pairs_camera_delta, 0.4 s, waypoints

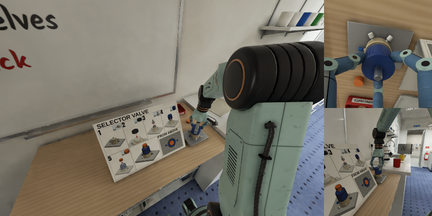R 218 124 677, 0 78 62, -100 5 -7, 46, tips 0 -31 146, 28 16 146, -27 16 146. Base. Camera 609, 0 -78 -63

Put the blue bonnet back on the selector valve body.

position x=+0 y=+0 z=+1 rotation rx=+0.2 ry=+40.3 rz=+32.0 grip=-14 thumb thumb_x=+0 thumb_y=+27 thumb_z=-12 index index_x=-34 index_y=-19 index_z=-20 middle middle_x=+32 middle_y=-21 middle_z=-19 | base forward=-1 left=+1 turn_left=+0.0
